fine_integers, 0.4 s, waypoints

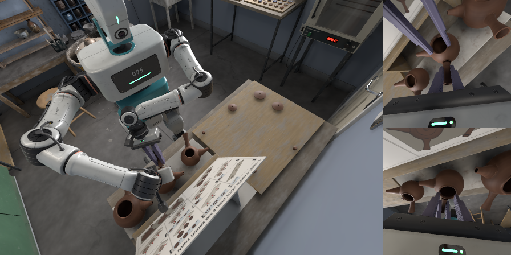R 465 -154 141, -39 14 -91, -30 -95 -2, 44. L 398 -124 108, 44 0 -90, -49 -84 -24, 21. Base. Camera 758 -133 836, -48 27 -84, 60 80 -9
46452,-15414,14054,-29559,4555,6370,4450,39783,-12379,10818,-28232,8312,-6595,2057,0,0,0

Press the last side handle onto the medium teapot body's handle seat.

46121,-15641,11975,-29681,4764,6569,4500,40492,-12602,10523,-28245,8316,-6542,46,1,-6,-3
